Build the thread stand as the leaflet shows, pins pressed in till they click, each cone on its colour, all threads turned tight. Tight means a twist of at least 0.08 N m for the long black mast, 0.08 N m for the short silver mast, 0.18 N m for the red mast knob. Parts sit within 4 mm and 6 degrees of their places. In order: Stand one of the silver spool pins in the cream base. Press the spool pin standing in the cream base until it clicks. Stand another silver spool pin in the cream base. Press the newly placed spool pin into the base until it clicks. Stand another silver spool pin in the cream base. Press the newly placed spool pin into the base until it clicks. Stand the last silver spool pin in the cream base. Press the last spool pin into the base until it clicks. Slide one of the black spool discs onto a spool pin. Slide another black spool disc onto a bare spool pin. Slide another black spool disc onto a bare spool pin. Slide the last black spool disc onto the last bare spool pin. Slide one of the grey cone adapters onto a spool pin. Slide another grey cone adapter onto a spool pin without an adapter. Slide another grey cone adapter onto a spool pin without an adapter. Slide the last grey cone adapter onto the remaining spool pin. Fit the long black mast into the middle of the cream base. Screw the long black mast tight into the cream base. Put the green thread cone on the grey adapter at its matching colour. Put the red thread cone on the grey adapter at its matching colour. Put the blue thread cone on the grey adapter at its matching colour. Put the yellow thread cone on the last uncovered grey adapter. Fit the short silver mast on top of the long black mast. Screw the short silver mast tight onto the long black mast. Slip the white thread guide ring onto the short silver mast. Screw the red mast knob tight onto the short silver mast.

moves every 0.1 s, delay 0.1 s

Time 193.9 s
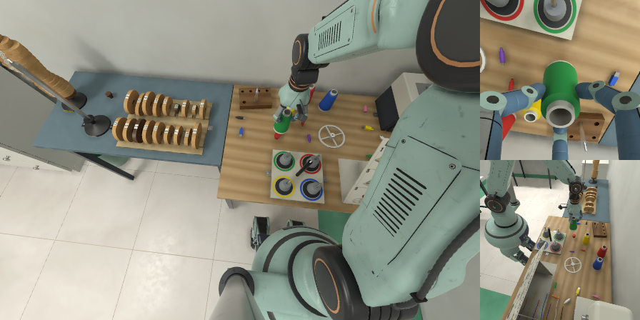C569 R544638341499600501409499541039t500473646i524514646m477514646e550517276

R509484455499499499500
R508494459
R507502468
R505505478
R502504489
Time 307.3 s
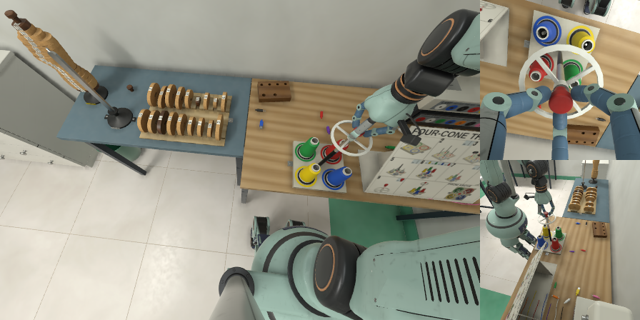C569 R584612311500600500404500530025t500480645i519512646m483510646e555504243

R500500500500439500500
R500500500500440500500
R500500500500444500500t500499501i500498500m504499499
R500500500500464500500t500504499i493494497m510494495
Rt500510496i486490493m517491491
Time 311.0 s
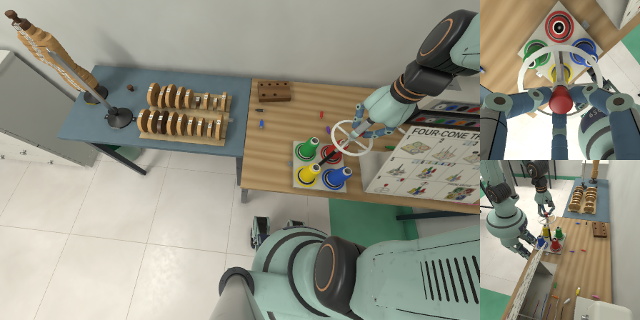C569 R584612310500600500499500400022t500481645i517511645m485508646e555504243

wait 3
Rt500505498i492496497m509496496
Rt500499500i499500500m501500500
Rt500498500i502501500m498501500
hold
hold
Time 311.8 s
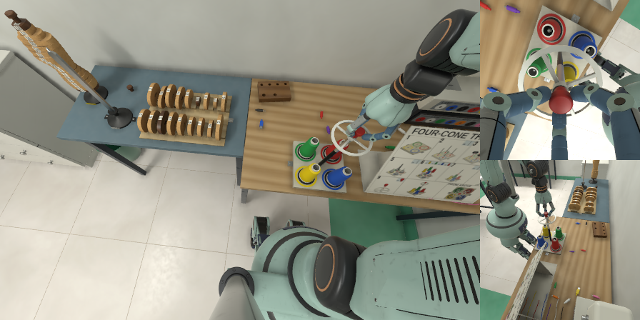C569 R584612310500600500479500402026t500479645i519512646m482509646e555504243

hold
R500501500501487500500i499499500
R500501500501463500500
R500500500500446500500m502500500
R501500500500440500500
R501500500500440500500m502500499
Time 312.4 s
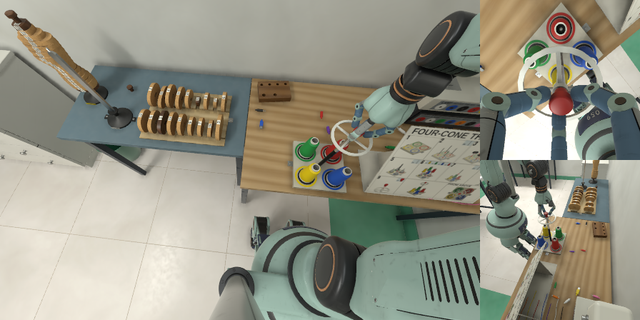C569 R584612311500600500526500403027t500479645i519512645m481509646e555504243

R501500500500440500500m503500499
R500500500500440500500
R500500500500440500500t500501500
R500500500500439500500m504500499
R501500501500439500500
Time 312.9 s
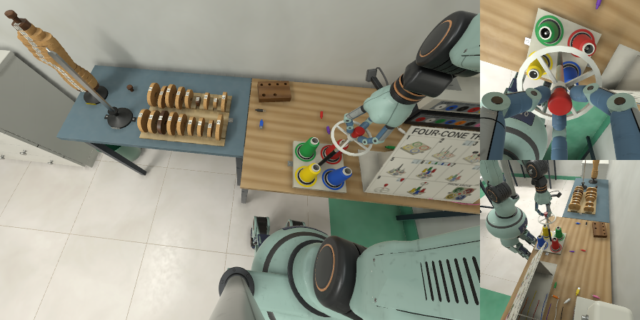C569 R584612310500600500598500481026t500479645i519511645m482510646e555504243

R501500501500440500500
R500500500500441500500
R500500500500439500500m504499498
R500500501500439500500t500502499
R500500501500439500500
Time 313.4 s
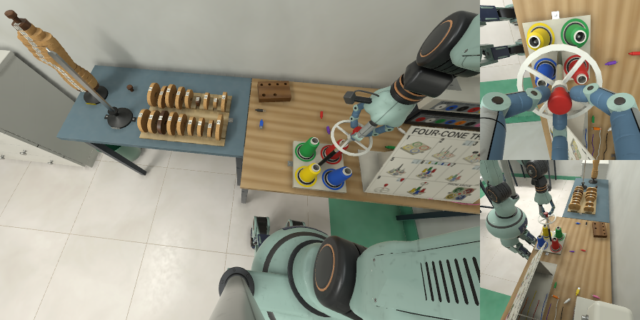C569 R585612310500600500560500580026t500479645i519511645m483510646e555504243

R500500500500439500500
R500500500500440500500
R500500500500439500500t500502499m502499499
R500500500500440500500
R500500500500440500500m502499500
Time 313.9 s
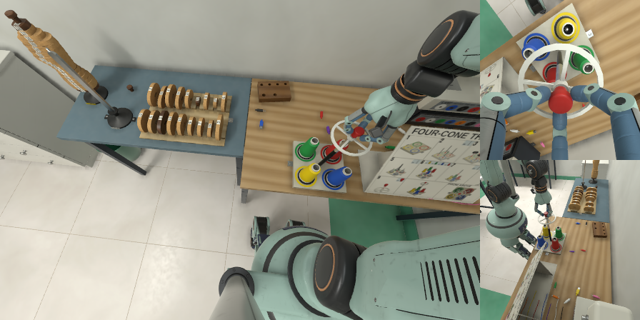C569 R585612311500600501444499583025t500479645i519512646m484509645e555504243

R500500500500439500500i499499499m502500500
R499500500500439500500
R499500500500440500500t500502500i498498499
R500500500500441500500m502500500
R500501500500440500500
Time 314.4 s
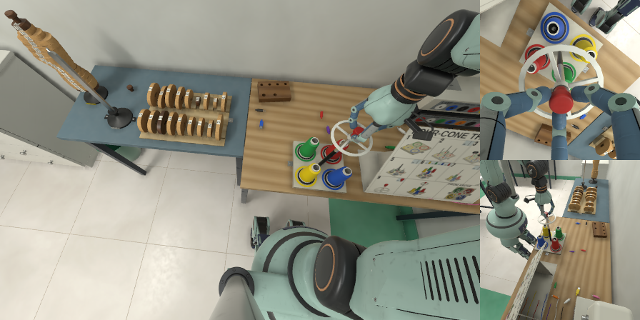C569 R584612311500600500400500495025t500480645i519512645m483509646e555504243

R500501500500439500500i498497500m502501500
R500500500501453500500i496496499m507498498
R501500500501477500500t500507497i490492495m513494493
R501501499t500512495i484489491m519490489
Rt500511495
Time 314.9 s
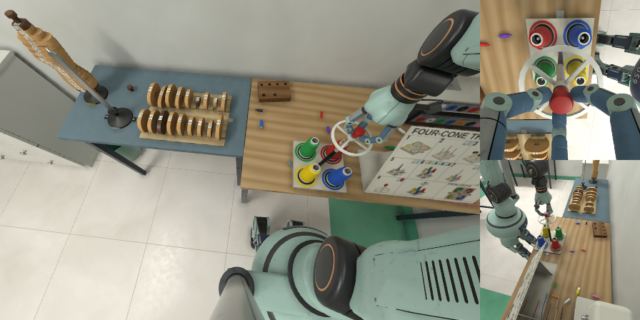C569 R585612311500600500440500420023t500481645i517511645m484508646e555504243

Rm518491490
hold
hold
R501500500500525500500
R501500500499550500500
R501500500499561500500
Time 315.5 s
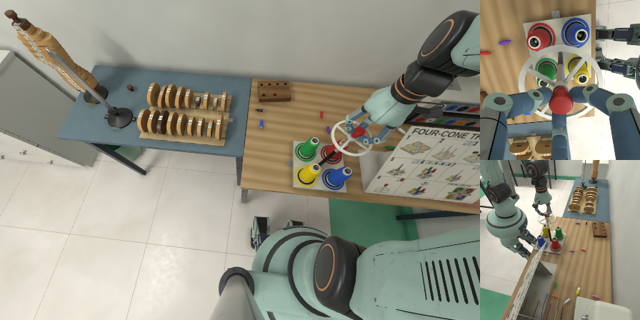C569 R585612311500600500416500445022t500482645i517511645m484508645e555504243

R501500500500562500500
R500500500500562500500
R500501500499561500500
R500501500499560500500i484492492m516491491
R500500500500561500500
